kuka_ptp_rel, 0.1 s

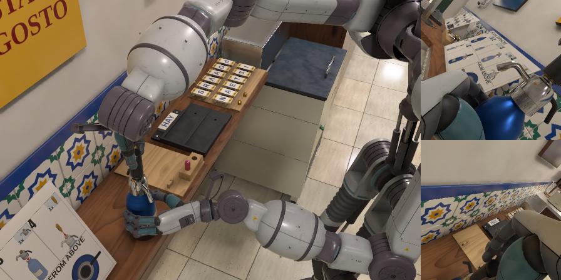R joints 109 -3 -111 57 96 -114 152, 741 76 304, -1 -1 -100, -14 -99 2, 26, tips 22 32 154, 34 77 155, 8 78 155. L joints 14 12 -21 104 -27 -33 122, 743 78 109, 75 -63 -20, -64 -77 -1, 69, tips 22 -12 153, 30 -101 154, 6 -102 154. Torso joints 569. Base. Camera 700 829 1021, -14 -73 -67, -99 16 3

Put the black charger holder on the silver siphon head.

R: PTP_REL {A1 1.12, A2 2.46, A3 -0.04, A4 6.40, A5 -4.86, A6 4.69, A7 -7.27}
R: GRIP(26.9)
R: SET_thumb({thumb_x -0.6, thumb_y -1.3, thumb_z 0.3})
R: SET_index({index_x 0.1, index_y 1.9, index_z 0.1})
R: SET_middle({middle_x 0.0, middle_y 1.9, middle_z 0.1})
L: PTP_REL {A1 -0.06, A2 0.05, A3 0.03, A4 0.02, A5 0.05, A6 0.04, A7 0.03}
L: GRIP(54.2)
